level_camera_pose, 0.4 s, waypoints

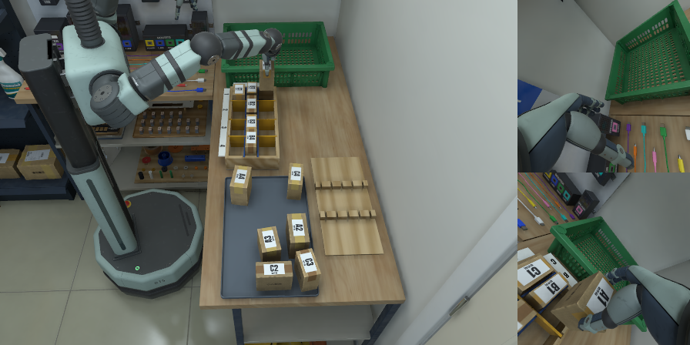R 30 903 1283, 0 100 0, 1 0 100, 65, tips 13 0 105, 20 78 105, 5 78 105, -8 36 47. L -293 816 1527, 1 100 0, -67 1 -74, 81, tips 13 10 103, 18 -89 104, 3 -89 105, -11 -90 102. Base. Camera 1098, 0 77 64, 100 0 0
R508726571500600500501500600065t500500500i500500500m500500500r500500500 L427704632501600500433501426081t500500500i500500500m500500500r500500500 B500500500

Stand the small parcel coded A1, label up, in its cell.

R508737570501600500501500600050t501512500i499494501m500495500
